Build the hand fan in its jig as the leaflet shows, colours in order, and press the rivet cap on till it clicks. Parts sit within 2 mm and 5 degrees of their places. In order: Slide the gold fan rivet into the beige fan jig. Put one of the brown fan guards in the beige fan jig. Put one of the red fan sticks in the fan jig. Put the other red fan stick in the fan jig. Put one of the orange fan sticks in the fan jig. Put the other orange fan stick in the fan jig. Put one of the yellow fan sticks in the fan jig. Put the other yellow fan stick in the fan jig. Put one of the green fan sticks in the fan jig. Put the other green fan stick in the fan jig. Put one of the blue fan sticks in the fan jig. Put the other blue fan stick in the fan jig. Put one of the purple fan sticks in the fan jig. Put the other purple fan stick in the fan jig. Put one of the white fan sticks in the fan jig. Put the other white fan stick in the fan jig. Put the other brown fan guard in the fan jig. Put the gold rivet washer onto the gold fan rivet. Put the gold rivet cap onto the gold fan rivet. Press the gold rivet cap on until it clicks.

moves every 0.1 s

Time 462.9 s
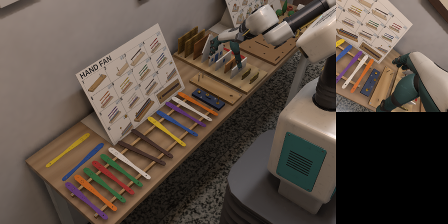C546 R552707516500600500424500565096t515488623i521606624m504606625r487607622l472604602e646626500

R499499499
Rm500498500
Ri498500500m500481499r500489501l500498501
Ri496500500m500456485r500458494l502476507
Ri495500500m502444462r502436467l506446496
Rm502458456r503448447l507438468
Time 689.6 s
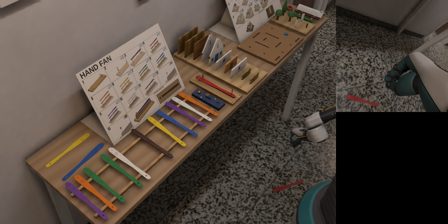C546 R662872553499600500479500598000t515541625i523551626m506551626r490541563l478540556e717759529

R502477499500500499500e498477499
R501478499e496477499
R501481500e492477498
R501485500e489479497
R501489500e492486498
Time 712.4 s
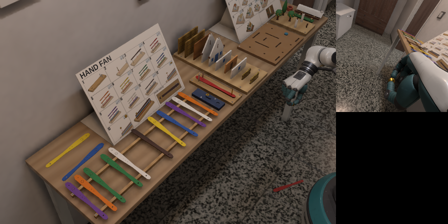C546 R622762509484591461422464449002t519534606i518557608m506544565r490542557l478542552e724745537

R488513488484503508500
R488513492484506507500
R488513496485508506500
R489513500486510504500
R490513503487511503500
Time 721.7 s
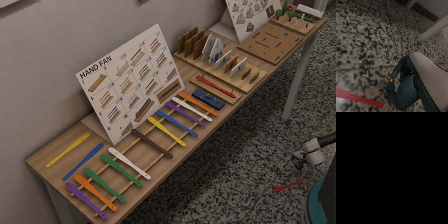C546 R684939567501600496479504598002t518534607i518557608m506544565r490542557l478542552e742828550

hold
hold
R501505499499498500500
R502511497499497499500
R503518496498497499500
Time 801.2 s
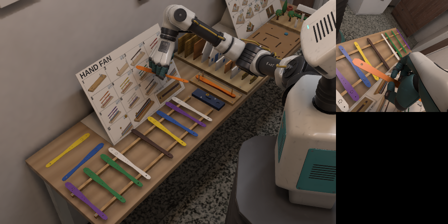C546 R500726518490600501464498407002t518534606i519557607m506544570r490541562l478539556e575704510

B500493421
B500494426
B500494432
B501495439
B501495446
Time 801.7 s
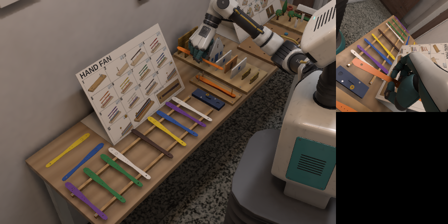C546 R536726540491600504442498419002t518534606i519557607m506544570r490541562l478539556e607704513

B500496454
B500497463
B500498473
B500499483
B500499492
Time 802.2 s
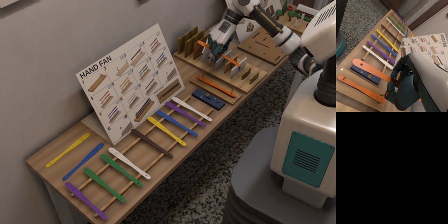C546 R552726546491600505433498426002t518534606i519557607m506544570r490541562l478539556e622704511

hold
hold
hold
hold
R501504498
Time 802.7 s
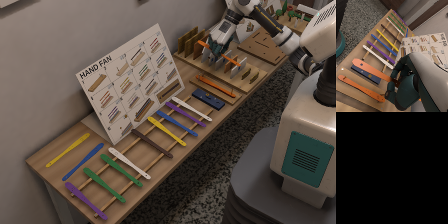C546 R552727546491600505433498426002t518534606i519557607m506544570r490541562l478539556e623704512

R500510498
R500518498
R500525498
R500533497500499500500
R500537497
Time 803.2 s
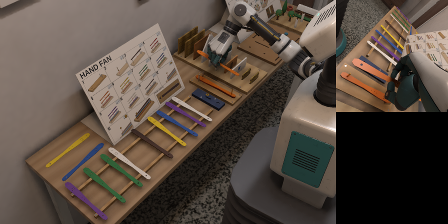C546 R552740546492600504434498425002t518534606i519557607m506544570r490541562l478539556e623709509

R500535497
R500528497
R500520497
R500513498i499498500
hold
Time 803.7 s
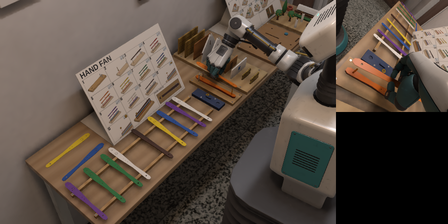C546 R552753545492600504434498425002t518534606i518557608m506544570r490541562l478539556e622715505

R500500499501499500500
hold
hold
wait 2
R500497498
hold
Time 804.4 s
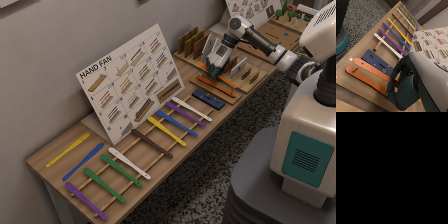C546 R552753545492600505435498424002t518534606i518557608m506544570r490541562l478539556e621715505

hold
hold
R502504500499501498500
R502509501499501496500
R502511501499501496500
R501510500500501497500
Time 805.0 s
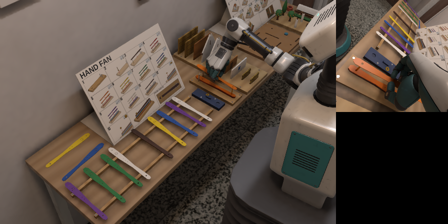C546 R553757546496600503433500425002t518534606i518557608m506544570r490541562l478539556e618716504

R501507500
R501504499500500499500
R501502499
R500501498
R499500499
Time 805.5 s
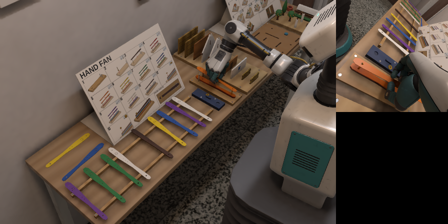C546 R553760546497600503433501426002t518534606i518557608m506544570r490541562l478539556e617718503

R499500500
R499500500499500499500
R500502498499500498500
hold
hold
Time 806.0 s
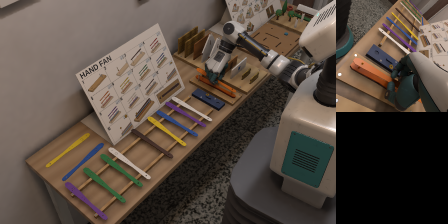C546 R552761546499600502433501426002t518534606i518557608m506544570r490541562l478539556e615718503

hold
R501504499498500498500
R501510499496500497500
R499513499496500497500
R500511499498500497500
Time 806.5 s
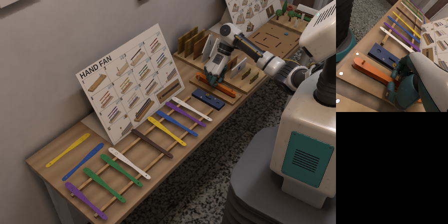C546 R552766546503600497433500426002t518534606i518557608m506544570r490541562l478539556e610719502

R500508499499500498500
R501504498
hold
hold
R500498499
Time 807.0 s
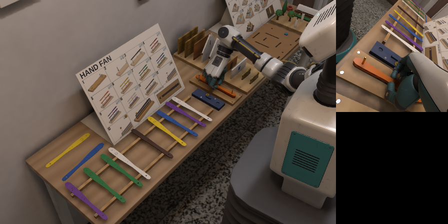C546 R553768546504600497433500426002t518534606i518557608m506544570r490541562l478539556e608719502

hold
hold
hold
hold
Ri501498499
Ri500499500
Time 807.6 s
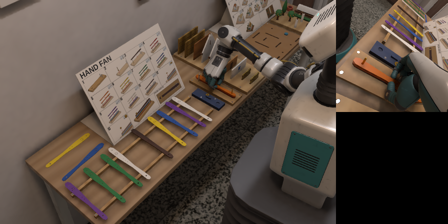C546 R553768546504600497433500426002t518534606i518557608m506544570r490541562l478539556e608719502

R501497499t500499500i500501500
Rt500497501i499502500
R500496498t500495501i499505500
R499494497t500497500i499506500m500500501r500500501l500500501
R498491496m500500502r500500502l500500502
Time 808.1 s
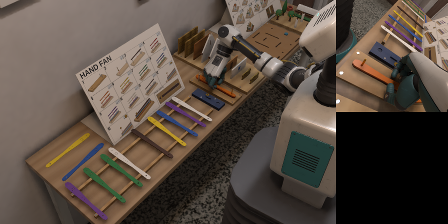C546 R552767546504600497433500426008t518530607i518562608m506544570r490541562l478539557e608719502

R495490492
R491491487m500500502r500500502
R485494480m500500502l501500501
R479497473500501501500l501500501
R472498465m500500502r500499501
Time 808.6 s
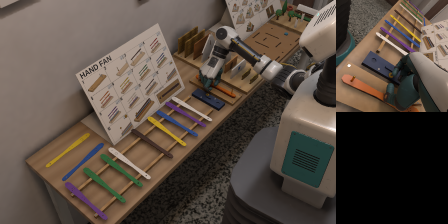C546 R546764538504600497433500426009t518530606i517564608m506544573r490541565l479539559e608722499

R468499459501501500500
R464499456501501500500
R464500456501502501500
R465500457
R465501457500501501500i500500499
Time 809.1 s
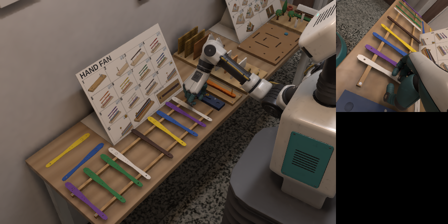C546 R528765517503600498431501427009t518530606i517564608m506544574r490540566l479539559e598733485

R464501456500501501500
R464501456501501501500
R465500456
R465501456501501500500
R470502463501502500500
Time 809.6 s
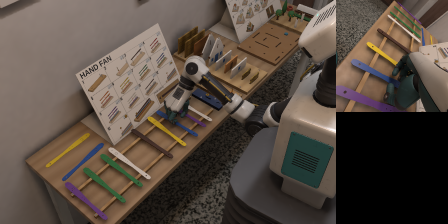C546 R509766494502600499430501429010t518530606i518565608m506544574r490540566l479539559e580737464

R475504469501502501500
R483504478
R490503485501501501500
R495501492
hold
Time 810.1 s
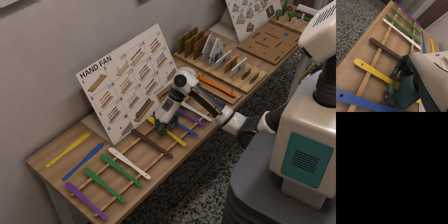C546 R501768484501600501428501431010t518530606i518565608m506544574r490540566l479539559e573737453

hold
hold
hold
R500503500
R500507500500499500500
R501506500
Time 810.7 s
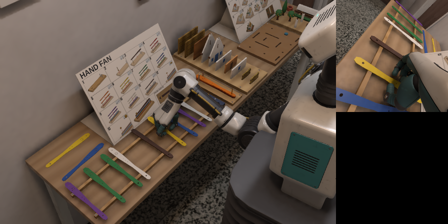C546 R501770484501600500429501430010t518530606i518565608m506544574r490540566l479539559e573737453

hold
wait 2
Rt500505500i501495500
hold
hold
Ri500495500
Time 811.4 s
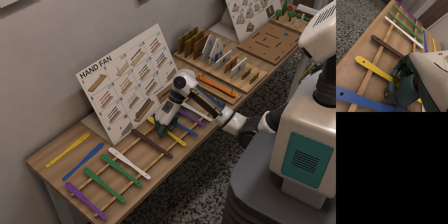C546 R501771484501600500429501430003t518534606i518560608m506544574r490540566l479539559e573737453

Rt500501500i500495500
Rt500497500i499500500
Rt500499499i500499499m500500499r500500499l500500499
Rm500500497r500501498l500500498
Rt500502499i500497499
Rt500504500i500496500m500500501r500500501l500500501
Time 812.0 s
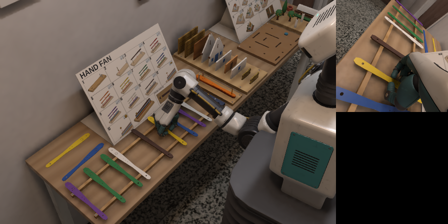C546 R501771484501600500429501430003t517533606i518558608m506544572r490541564l479539558e573737453

Rt500501500i500499500
Ri500499499m500500501r500499500l500500501
R500497499m500500498r500500498l500500498
R501492498t500502499i500497499m500500497
R503487500r500501498
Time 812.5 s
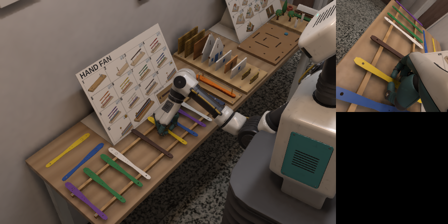C546 R501770484501600500429501430003t517533606i518558608m506544572r490540564l478539557e573737453

R506484503
R513484512
R521486523501499501500
R529488533
R532488538501499501500
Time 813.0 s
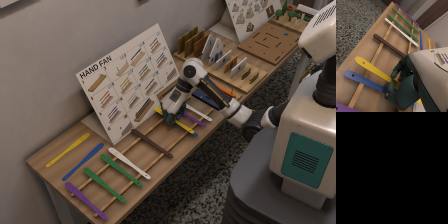C546 R509763493500600501429501429002t517533607i518558608m506544571r490541563l478539557e580738462

R534488540501499501500
R534489539500498501500
R534488539500498501500
R534488540501499501500
R535488540501499502500
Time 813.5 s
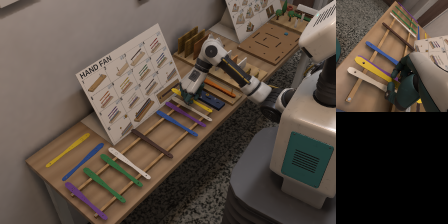C546 R527757515498600503431500428002t517533607i518558608m506544571r490541563l478539557e600733485

R535488540
R534488540501499501500
R534490540501499501500
R532493538501499502500
R528496532
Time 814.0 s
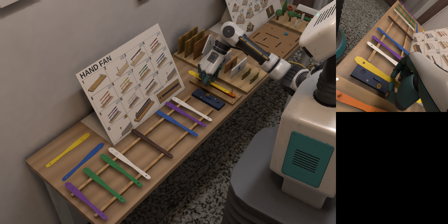C546 R545753537495600504432499426002t517533607i518558608m506544571r490541563l478539557e617720501

R521498524501499501500
R515499517501498501500
R509499509
R504499503
hold
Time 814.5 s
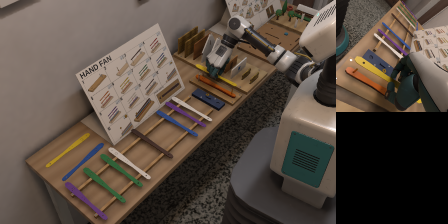C546 R552753545493600504434499425002t517533607i518558608m506544571r490541563l478539557e620715505

R501498498
hold
hold
R501504500503500503500
R503510501504501505500
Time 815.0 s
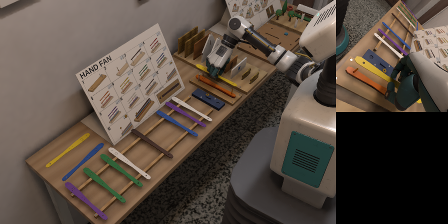C546 R552754545492599506434499425002t517533607i518558608m506544571r490541563l478539557e622715504

R503511500504501505500
R502507499503501503500
R502505499502501502500
R501504499
R500503498
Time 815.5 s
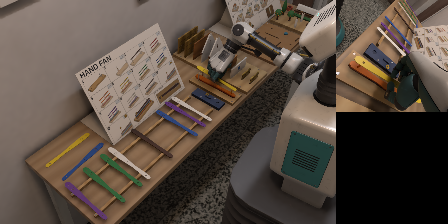C546 R553759546487599510433499426002t517533607i518558608m506544571r490541563l478539557e627716503

hold
R499499499
R499499500
R499501500499500499500
R500503499498500498500
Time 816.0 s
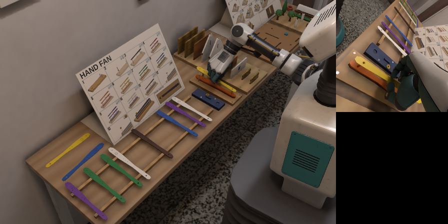C546 R552760546487599510433498426002t517533607i518558608m506544571r490541563l478539557e625717503

hold
hold
hold
R501503499499500498500
R501509499497500497500
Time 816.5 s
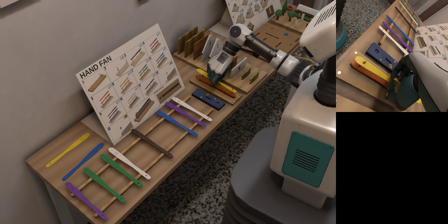C546 R553762546490599507433498426002t517533607i518558608m506544571r490541563l478539557e623717502

R500511499497500497500
R499510499498500497500
R500507499
R500504498500500499500
R501501498
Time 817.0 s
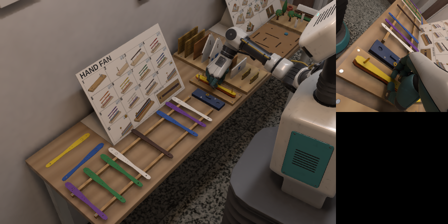C546 R553767546493600504433499426002t517533607i518558608m506544571r490541563l478539557e618720501

hold
hold
hold
hold
hold
hold
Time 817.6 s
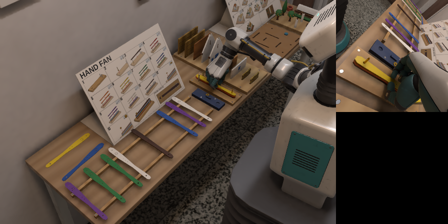C546 R553767546493600504433499426002t517533607i518558608m506544571r490541563l478539557e618720501

hold
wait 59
Rt500501500i500499499
R500497499t499500500i500499500
Rt500498500i500502500
R500496499t500495500i499505500
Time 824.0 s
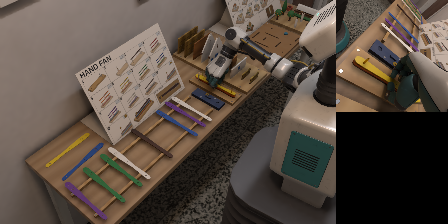C546 R553767546493600504433499426003t517533607i518558608m506544571r490541563l478539557e618720501

R501495499t500494500i499508500m500500501r500500501l500500501
R501493499t500497500m500500502r500500502l500500502
R501491498
R500489499500501500500m500500502r500500502
R499486500500507500500i500500499m500500502l501500501
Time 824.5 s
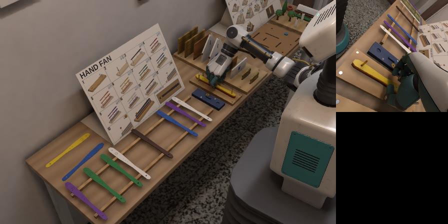C546 R553764546493600504432499426011t517528607i517565609m506543573r490541565l478539559e619719502

R497482501500513500500r500499501
R497475502499516500500
R495467504499516500500
R494458507500516500500
R492451508500516500500
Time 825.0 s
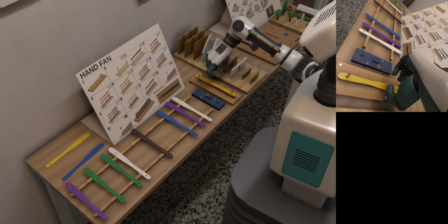C546 R551750548495600505415499447011t517528607i517565608m506543574r490540566l479539559e627713505

R492448508499517500500
R492449508499517500500
R493458506500516500500
R495469504500515500500
R497482502500510500500
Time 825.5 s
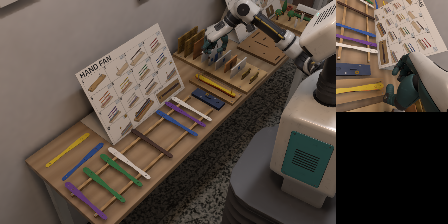C546 R547727552497600505403498474011t517528607i517565608m506543574r490540566l479539559e628705510

hold
hold
hold
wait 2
R501499498
hold
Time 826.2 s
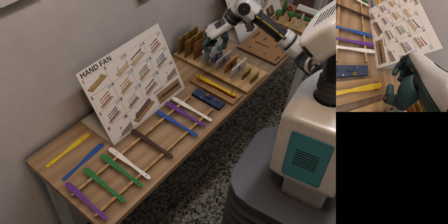C546 R547726553497600506403498477011t517528607i517565608m506543574r490540566l479539559e628705510

hold
hold
B500500502
B501500510
B502501521
B502501532
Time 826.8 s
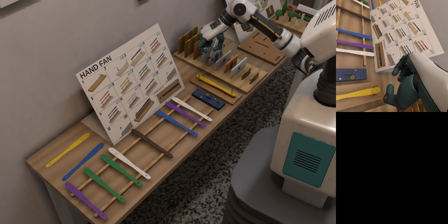C546 R540726551497600506404498473011t517528607i517565608m506543574r490540566l479539559e625705511

B503502543
B504502553
B505503561
B505503567
B506503573
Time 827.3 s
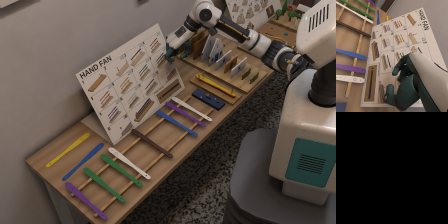C546 R506726536496600505412498453011t517528607i517565608m506543574r490540566l479539559e599705515

B506503577
B506503579
B506503580
B506503580
B506504578
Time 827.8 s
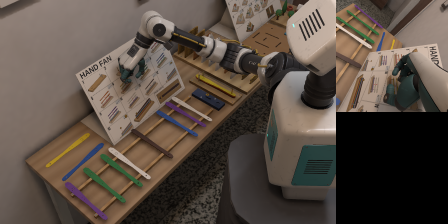C546 R466726506495600503429499429011t517528607i517565608m506543574r490540566l479539559e561705513

B505504573
B505503567
B505502560
B504502550
B503502541
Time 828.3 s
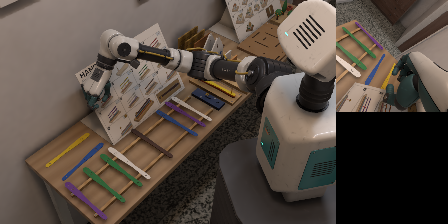C546 R443726477494600502446499416011t517528607i517565608m506543574r490540566l479539559e532705502

B502501531
B501500520
B501500509
hold
hold
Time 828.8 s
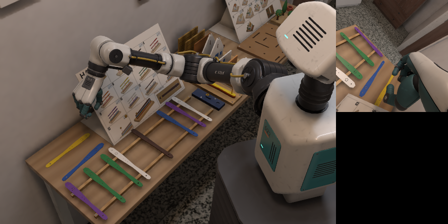C546 R438726467494600502451499413011t517528607i517565608m506543574r490540566l479539559e524705498

hold
R497504499500514500500
R493511498499528499500
R489519498499535499500
R484525497499536500500
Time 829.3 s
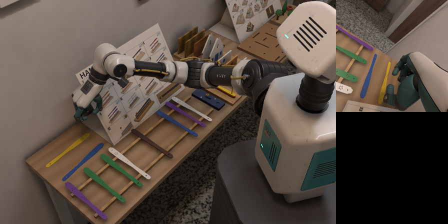C546 R434732467496600502422498438011t517528607i517565608m506543574r490540566l479539559e527710497

R478533497499536500500
R474539497500535500500
R472542496500535500500
R473543496500535501500
R473543497500536501500
